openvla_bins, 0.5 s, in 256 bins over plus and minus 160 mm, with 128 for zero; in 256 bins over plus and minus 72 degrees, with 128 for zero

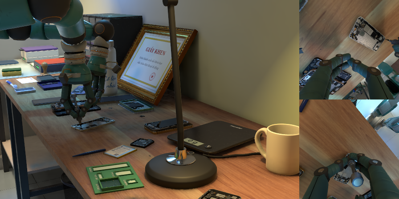R -207 37 1212, 3 97 25, -96 -4 27, 3, tips 0 -10 144, 12 8 146, -12 12 145. L -194 3 1367, -18 98 1, -34 -5 -94, 0, tips 0 4 145, 12 -4 146, -12 -5 146. Base. Camera 391, -2 -97 -25

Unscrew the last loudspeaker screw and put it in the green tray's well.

131 128 129 125 34 104 0 128 128 128 128 128 128 128 128 128 128 128 128 128 128 128 0 128 128 128 128 128 128 128 128 128 128 128 128
